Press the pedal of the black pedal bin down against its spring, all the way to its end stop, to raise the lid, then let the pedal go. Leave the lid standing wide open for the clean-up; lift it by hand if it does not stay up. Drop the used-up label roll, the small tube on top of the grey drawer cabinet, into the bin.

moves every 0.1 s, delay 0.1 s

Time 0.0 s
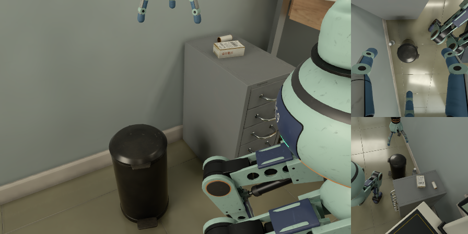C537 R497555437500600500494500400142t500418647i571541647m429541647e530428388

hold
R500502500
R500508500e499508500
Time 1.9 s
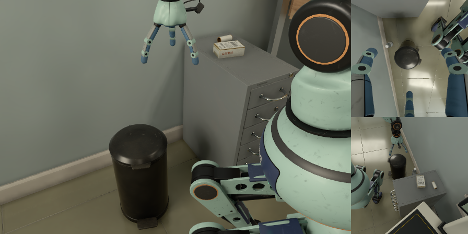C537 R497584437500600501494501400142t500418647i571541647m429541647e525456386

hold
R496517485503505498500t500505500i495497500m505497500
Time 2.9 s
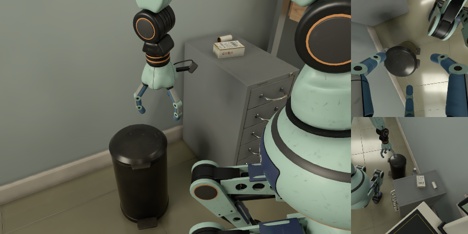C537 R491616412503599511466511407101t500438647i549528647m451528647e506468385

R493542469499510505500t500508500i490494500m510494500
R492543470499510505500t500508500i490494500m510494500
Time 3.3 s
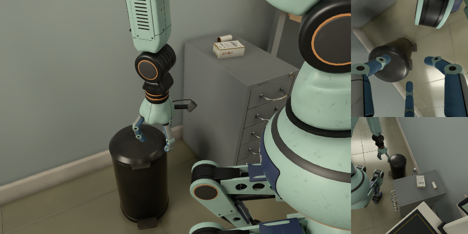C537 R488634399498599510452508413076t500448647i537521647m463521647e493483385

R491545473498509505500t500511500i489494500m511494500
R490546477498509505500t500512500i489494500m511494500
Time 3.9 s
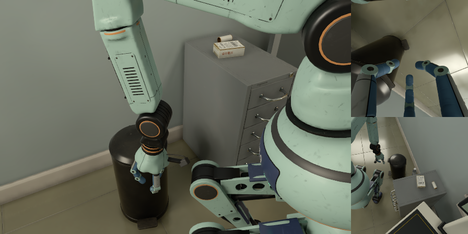C537 R481665385489599507435499424033t500469647i518511647m482510647e477514379

R488550498500506504500t500513499i494497499m506497499
R489551502500506504500t500513500i495498499m505498499
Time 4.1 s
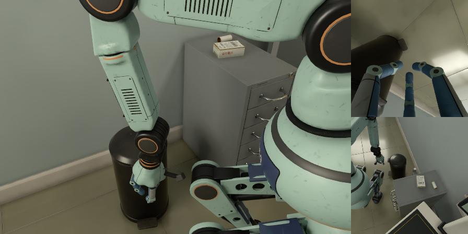C537 R478676383487599508432497427018t500477647i512507647m488507647e475525378

R491550505501506504500t500504499i495497498m505497498
R493551509502505503500t500508495i485491491m515491491
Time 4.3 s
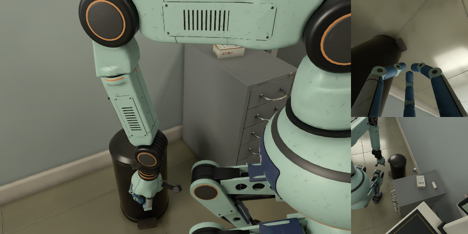C537 R476688384485599508428495430010t500485647i510506647m490506647e474537378

R494550512502504503500t500503499i497498499m503498499
R495550515502504502500t500511496i489494493m511494493
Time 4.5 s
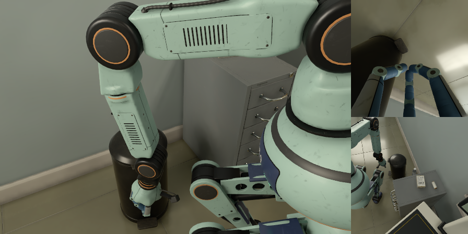C537 R474699386484598511426495433001t500488644i506502644m494502644e475548378

R496547517502503501500t500517491i479490484m521490484
R497541516501503500500t500500502i503503502m497503502
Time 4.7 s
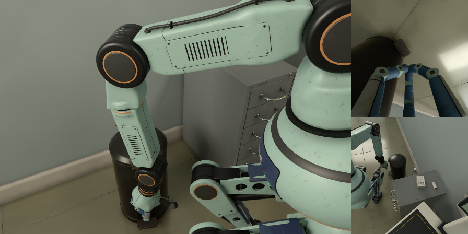C537 R473710390483598512424495435000t500490644i506502644m494502644e477559379

R497535514t500497501i500501500m500501500
R497529510499502500500i500501500m500501500
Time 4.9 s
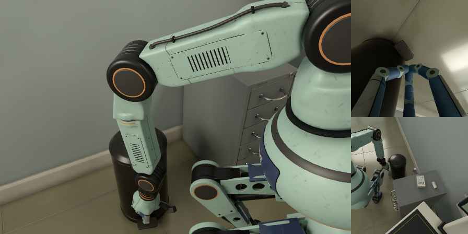C537 R473718393484598513423495437000t500490645i507503645m493503645e480568381

R499524506t500499500
R500514503t500507497i492496495m508496495
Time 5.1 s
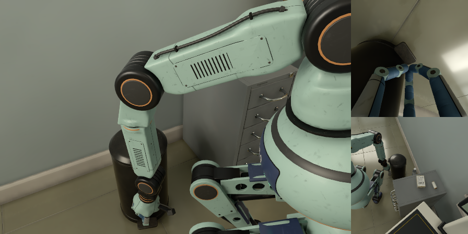C537 R472724395484598512422495438002t500488645i507503645m493503645e483575382

R500504501500500500500t500513494i484492490m516492490
Rt500513493i483491488m517491488
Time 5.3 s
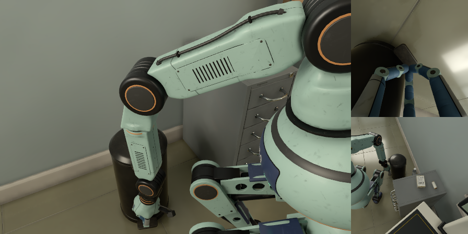C537 R472727396484598512422495438000t500491644i506502644m494502644e485578382

Rt500506497i491495494m509495494
R500501500t500499502i501501502m499501502
R499510501500501500500
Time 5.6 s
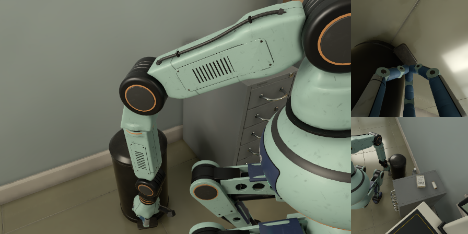C537 R472727396484598512422495438000t500492644i506502644m494502644e485578383

R498518503t500501502i500500502m500500502
R499518502t500504501i498499501m502499501
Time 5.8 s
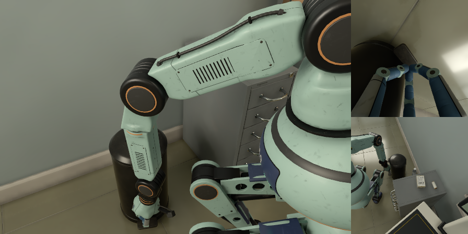C537 R472728396484598512422495438001t500490646i507503646m493503646e486580382

R499515501t500505500i497499500m503499500
R499514501t500505498i495497497m505497497
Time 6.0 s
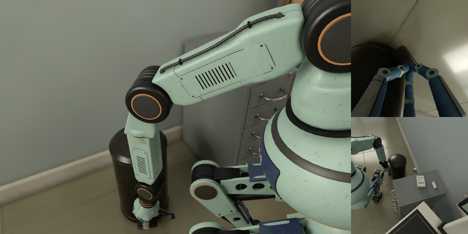C537 R472732396484598513421495438001t500491647i507503647m493503647e488584382

R500514500t500505497i494496496m506496496
R500515500t500509495i489493493m512493493
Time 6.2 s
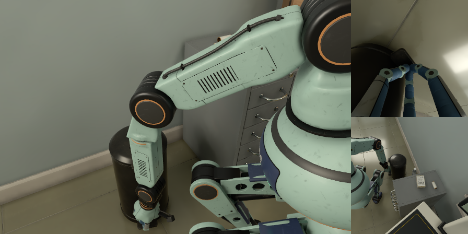C537 R472735396484598513421495438000t500493647i506504647m493504648e490587382

R501519499t500518490i478486484m523486483
R501521499t500526483i468481472m534481470
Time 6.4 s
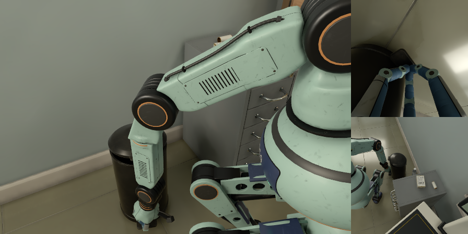C537 R471736397484598513421495438000t500494646i505504646m493504647e491589381

R502521498t500526482i468480471m534481469
R503517498i469480471
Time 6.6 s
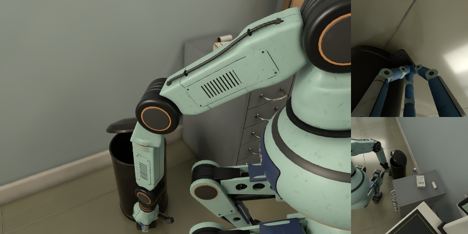C537 R471739397484598513421495438000t500495645i504504646m494503647e493592381

Rt500524483
hold
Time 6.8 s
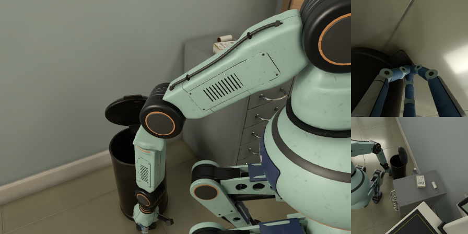C537 R471741397484598513421495438000t500495645i504504646m494503647e495594381

hold
R503494498
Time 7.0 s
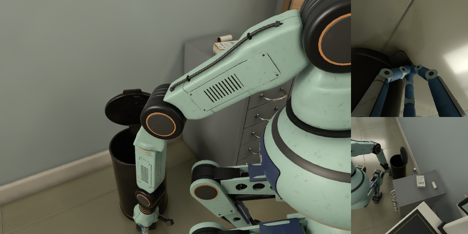C537 R471741397484598513421495438000t500495645i504504646m494503647e495595381

R503481498
R500470499500501501500
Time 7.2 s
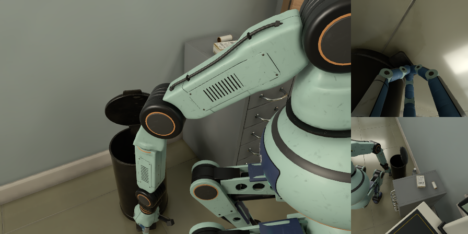C537 R472740396484598513421495438000t500495645i504504646m494503647e494593381

R501466497501501503500
R502461493502501506500
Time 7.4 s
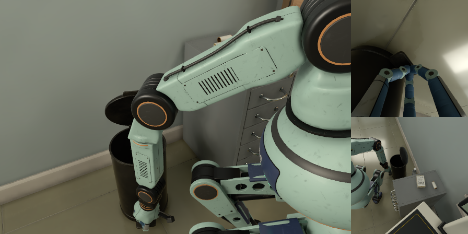C537 R472734396483598513421495439000t500495645i504504646m494503647e490586382

R502455491503502509500
R502452490503502510500
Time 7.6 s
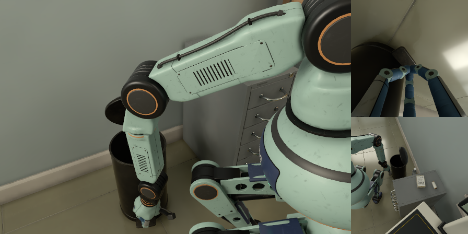C537 R472726395479597514421492439000t500495645i504504646m494503647e485578382

R502449490502502510500
R503449491502503509500
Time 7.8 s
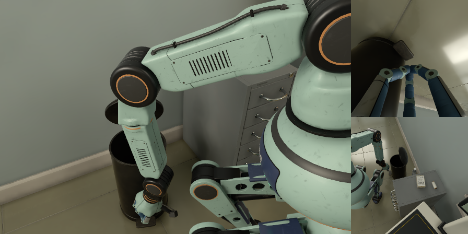C537 R472715393472595517421488440000t500495645i504504646m494503647e481570380

R502449492503504509500t500522484i471482474m530483473
R501449493505504509500t500516489i478486482m524487481
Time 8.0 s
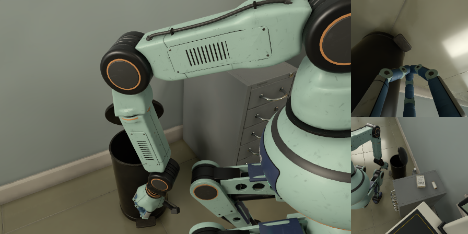C537 R473704391466592519421483441000t500495645i504504646m494503647e478561379

R501449494505504508500t500510494i485491490m516491489
R501449495506504508500t500503497i493496496m508496495
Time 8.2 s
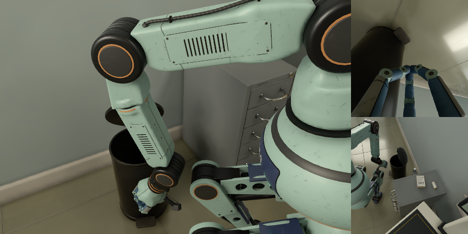C537 R473693390461589523420479443000t500495645i504504646m494503647e475553377

R500452496506504507500t500501499i497498499m504498498
R500471498504502504500i497498498
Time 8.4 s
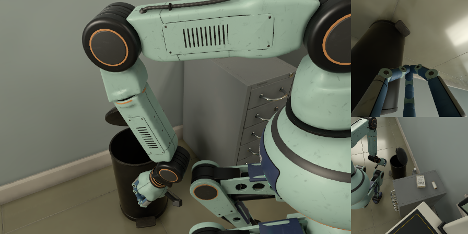C537 R473682389456586527420477445000t500493646i505504646m493503647e474545373

R500490500t500502499m504498497
R500499500
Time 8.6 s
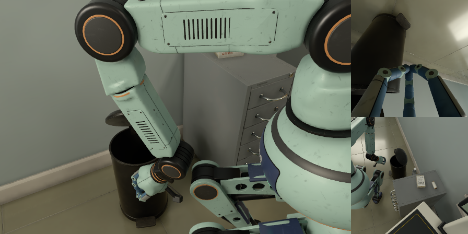C537 R473675388454583531420476445000t500492646i506504647m493503647e473540371

hold
hold
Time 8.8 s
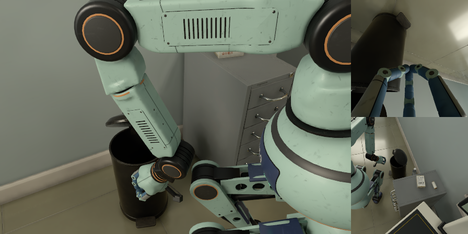C537 R473674388454583531420476445000t500492646i506504646m493503647e473540371

hold
hold
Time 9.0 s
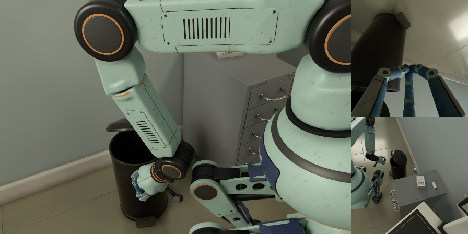C537 R473674388454583531420476445000t500492646i506504646m492503647e473540371

hold
hold
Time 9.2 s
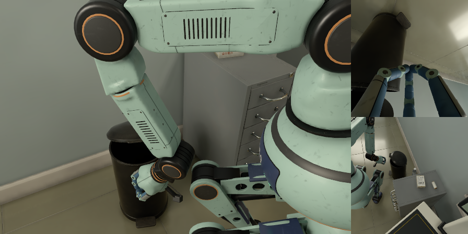C537 R473674388454583531420476445000t500492646i506504646m492503647e473540371

hold
hold
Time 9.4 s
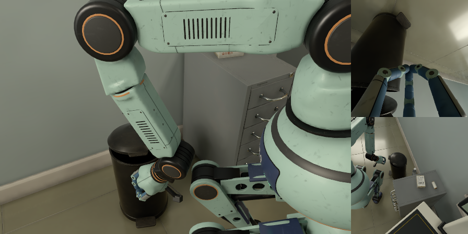C537 R473674388454583531420476445000t500492646i506504646m492503647e473540371

hold
Rt500491500i497498496m493505500
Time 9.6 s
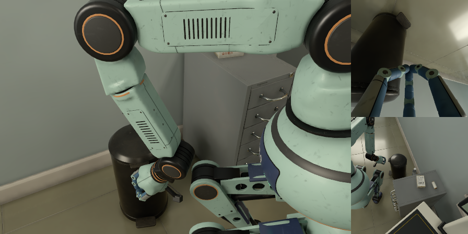C537 R473674388454583531420476445000t500492646i506504646m492503647e473540371

Rt500488499m492506500
Rt500480504i496498496m488508503
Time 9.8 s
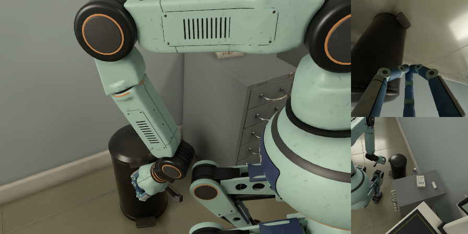C537 R473674388454583531420476445001t500490646i505504646m491504646e473540371

Rt500474505m482511505
Rt500474504m482510505
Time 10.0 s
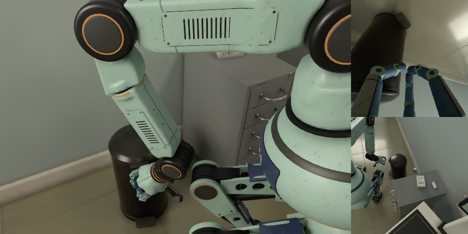C537 R473674388454583531420476445011t500480646i503502643m485508647e473540371

Rt500474501i499499499m482510503
Rt500474499m482511502
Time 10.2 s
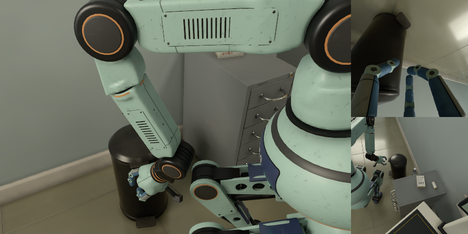C537 R473674388454583531420476445031t500462650i502502642m474515651e473540371

Rt500474497m482511501
Rt500474495m482511499
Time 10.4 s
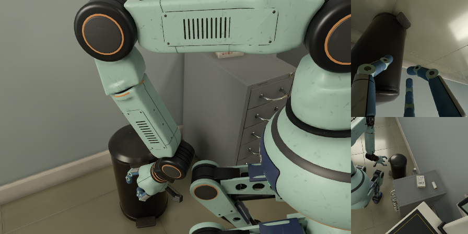C537 R473674388454583531420476445049t500446650i501501641m464521652e473540371

Rt500475492m482510497
Rt500476490m482510496
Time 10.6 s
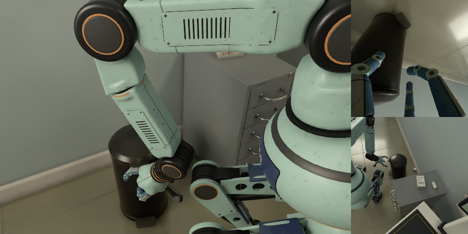C537 R473674388454583531420476445069t500429648i501501641m452528653e473540371

Rt500478489m482510495
R500500502t500484491m483510493
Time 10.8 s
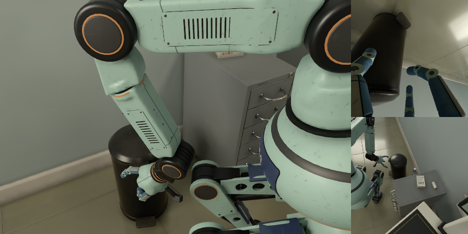C537 R473674388454583531420476445088t500413642i501501641m442534651e473540371

R500498509502501501500t500489494m483510492
R499496516505502501500t500492495m483510490
